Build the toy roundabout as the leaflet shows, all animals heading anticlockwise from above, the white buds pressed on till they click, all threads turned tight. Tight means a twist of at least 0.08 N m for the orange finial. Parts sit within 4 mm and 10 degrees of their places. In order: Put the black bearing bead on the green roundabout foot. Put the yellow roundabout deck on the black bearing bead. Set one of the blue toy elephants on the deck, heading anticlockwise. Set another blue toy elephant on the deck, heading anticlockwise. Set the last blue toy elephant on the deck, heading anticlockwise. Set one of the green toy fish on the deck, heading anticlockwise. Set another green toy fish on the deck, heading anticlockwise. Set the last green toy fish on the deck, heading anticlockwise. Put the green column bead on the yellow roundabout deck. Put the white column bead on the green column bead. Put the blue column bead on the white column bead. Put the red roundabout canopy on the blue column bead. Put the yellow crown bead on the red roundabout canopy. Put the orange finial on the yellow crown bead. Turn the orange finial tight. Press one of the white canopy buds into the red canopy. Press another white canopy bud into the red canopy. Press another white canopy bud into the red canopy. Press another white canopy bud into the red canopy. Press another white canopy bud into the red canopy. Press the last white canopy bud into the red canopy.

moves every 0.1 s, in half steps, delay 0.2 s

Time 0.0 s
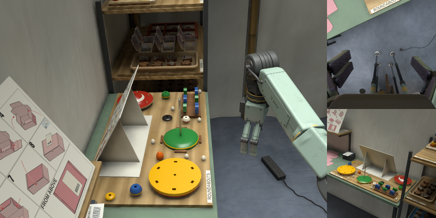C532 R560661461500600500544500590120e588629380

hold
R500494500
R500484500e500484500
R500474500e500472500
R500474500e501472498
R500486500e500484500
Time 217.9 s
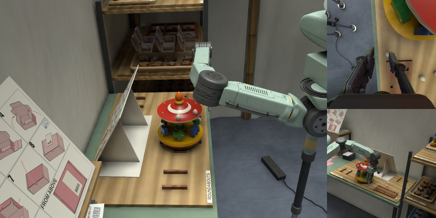C532 R534703582500599485401502511032e531636501

R491514509
R496506503
hold
hold
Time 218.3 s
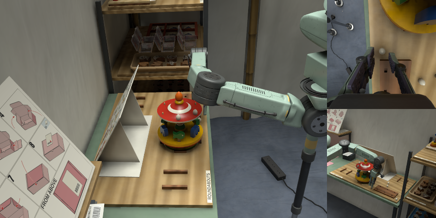C532 R530710586499598482400501507032e531640507

R499518497
R498538495499498502500
R497542492
R499534493500500500500
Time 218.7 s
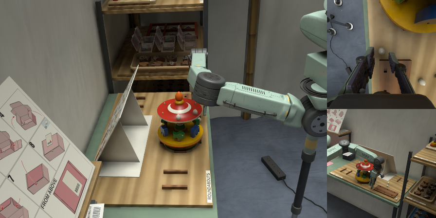C532 R530712586499599483400500507032e531641507

R499516497
hold
hold
R500500500500500500477
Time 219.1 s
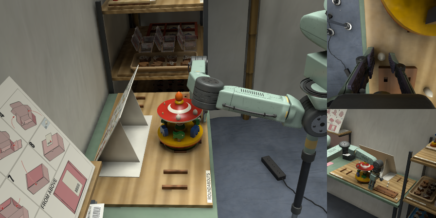C532 R530719585499598483400500507032e530644506

hold
hold
hold
hold
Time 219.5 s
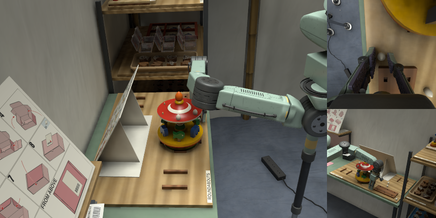C532 R530719585499598483400500507022e530644506

hold
R500498500
R500482500
R499462497500502500500
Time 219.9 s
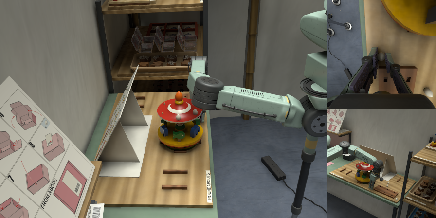C532 R530719585499598483400500507016e530644506

R498444495502510501500
R497430492503522499500
R498416486501538498500
R496406482501550498500
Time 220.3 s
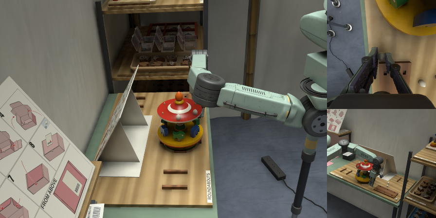C532 R530709584497599484401499512015e531640505

R495400475501554498500
R493404470500556500500
R489414454499564502500
R487430437499568502500
